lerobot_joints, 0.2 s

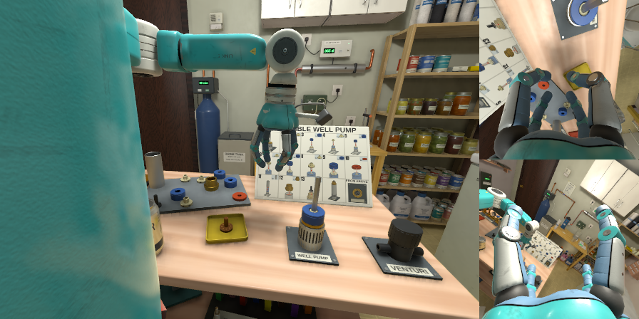R joints 75 13 -2 122 64 -84 125, 370 14 599, 31 95 -7, 91 -32 -25, 126, tips 0 -73 123, 72 0 123, 0 72 123, -72 0 123. L joints 47 81 -46 113 -94 91 -59, 400 405 160, -2 5 -100, -19 -98 -5, 37, tips 0 25 123, 25 0 123, 0 -25 124, -25 0 123. Torso joints 432. Base. Head 60 19. Camera 124 81 309, 48 82 -33, 86 -51 0
{"right_j1.pos": 75.3, "right_j2.pos": 13.0, "right_j3.pos": -1.7, "right_j4.pos": 121.9, "right_j5.pos": 64.1, "right_j6.pos": -83.8, "right_j7.pos": 124.8, "right_grip.pos": 100, "right_thumb_x.pos": 0.0, "right_thumb_y.pos": -72.5, "right_thumb_z.pos": 123.2, "right_index_x.pos": 72.4, "right_index_y.pos": 0.0, "right_index_z.pos": 123.3, "right_middle_x.pos": 0.0, "right_middle_y.pos": 72.4, "right_middle_z.pos": 123.3, "right_ring_x.pos": -72.4, "right_ring_y.pos": 0.0, "right_ring_z.pos": 123.3, "left_j1.pos": 47.2, "left_j2.pos": 80.6, "left_j3.pos": -45.9, "left_j4.pos": 113.0, "left_j5.pos": -94.5, "left_j6.pos": 90.9, "left_j7.pos": -58.8, "left_grip.pos": 29, "left_thumb_x.pos": 0.0, "left_thumb_y.pos": 24.8, "left_thumb_z.pos": 123.4, "left_index_x.pos": 25.1, "left_index_y.pos": 0.0, "left_index_z.pos": 123.3, "left_middle_x.pos": 0.0, "left_middle_y.pos": -25.4, "left_middle_z.pos": 123.6, "left_ring_x.pos": -24.9, "left_ring_y.pos": 0.0, "left_ring_z.pos": 123.3, "t1.pos": 431.9, "forward.pos": 0.0, "left.pos": 0.0, "turn_left.pos": 0.0, "pan.pos": 59.6, "tilt.pos": 19.0}

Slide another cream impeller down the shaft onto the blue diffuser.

{"right_j1.pos": 75.3, "right_j2.pos": 13.0, "right_j3.pos": -1.7, "right_j4.pos": 121.9, "right_j5.pos": 64.1, "right_j6.pos": -83.8, "right_j7.pos": 124.8, "right_grip.pos": 100, "right_thumb_x.pos": 0.0, "right_thumb_y.pos": -72.5, "right_thumb_z.pos": 123.2, "right_index_x.pos": 72.3, "right_index_y.pos": 0.0, "right_index_z.pos": 123.3, "right_middle_x.pos": 0.0, "right_middle_y.pos": 72.3, "right_middle_z.pos": 123.3, "right_ring_x.pos": -72.3, "right_ring_y.pos": 0.0, "right_ring_z.pos": 123.3, "left_j1.pos": 40.6, "left_j2.pos": 87.4, "left_j3.pos": -44.7, "left_j4.pos": 110.6, "left_j5.pos": -92.9, "left_j6.pos": 84.4, "left_j7.pos": -69.6, "left_grip.pos": 24, "left_thumb_x.pos": 0.0, "left_thumb_y.pos": 22.7, "left_thumb_z.pos": 122.4, "left_index_x.pos": 21.9, "left_index_y.pos": 0.0, "left_index_z.pos": 122.4, "left_middle_x.pos": 0.0, "left_middle_y.pos": -21.4, "left_middle_z.pos": 122.6, "left_ring_x.pos": -21.7, "left_ring_y.pos": 0.0, "left_ring_z.pos": 122.3, "t1.pos": 431.9, "forward.pos": 0.0, "left.pos": 0.0, "turn_left.pos": 0.0, "pan.pos": 59.6, "tilt.pos": 19.0}
